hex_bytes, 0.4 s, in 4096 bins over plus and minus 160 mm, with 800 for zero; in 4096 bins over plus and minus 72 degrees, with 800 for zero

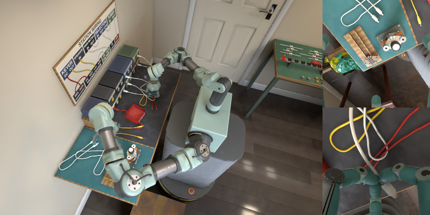R 0 1115 861, -1 100 0, 98 1 21, 2, tips 0 -4 131, 11 8 132, -8 4 130. L -198 880 394, 0 100 0, 29 0 96, 142, tips 0 82 147, 71 -41 147, -71 -41 147. Base. Camera 1190, 4 83 56, 100 -5 0

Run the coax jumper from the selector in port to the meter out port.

87970677385C80EB88FFF8008167FB7F37F47EF8047F47F3800800800800800800000800800800800800800800800800800800800
